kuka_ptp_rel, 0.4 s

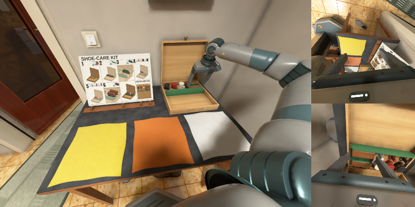R joints 116 76 -109 98 -92 84 -141, 585 -575 77, 25 -8 -97, 30 95 0, 102. L joints 116 60 -86 87 128 -99 -50, 566 336 282, 1 -50 -87, 100 1 0, 128. Torso joints 468. Head -26 41. Camera 130 -37 460, 67 -33 -66, -43 -90 0

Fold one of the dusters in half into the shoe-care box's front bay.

R: PTP_REL {A1 1.95, A2 -0.34, A3 -1.19, A4 -0.36, A5 0.68, A6 0.61, A7 -0.21}
L: PTP_REL {A1 0.09, A2 -0.07, A3 0.03, A4 -0.13, A5 0.04, A6 -0.12, A7 0.02}
SET_torso({t1 -1.2})
